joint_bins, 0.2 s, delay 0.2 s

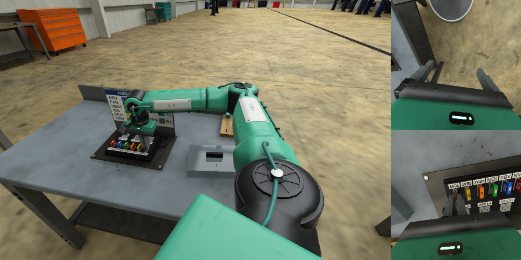R joints 80 67 -84 98 -95 86 -79, 574 -436 71, 1 0 -100, 94 34 1, 7. L joints 128 39 -97 108 -57 97 -111, 479 147 372, 0 0 -100, 0 100 0, 110. Torso joints 622. Base. Head -58 37. Camera 101 -75 577, 42 -68 -61, -85 -53 0

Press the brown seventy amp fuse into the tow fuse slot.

125 127 127 127 126 125 128 1 128 128 128 127 128 128 128 255 128 128 128 128 128 128
